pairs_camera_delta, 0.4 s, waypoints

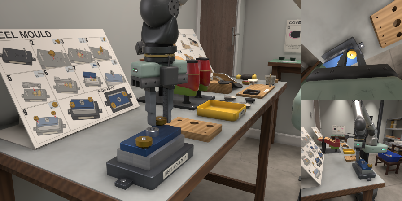R 19 37 602, 1 97 23, 85 -13 50, 28. Camera 1060, -1 -97 -24

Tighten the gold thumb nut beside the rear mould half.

position x=+0 y=+0 z=-1 rotation rx=+0.8 ry=+48.1 rz=+11.8 grip=-28
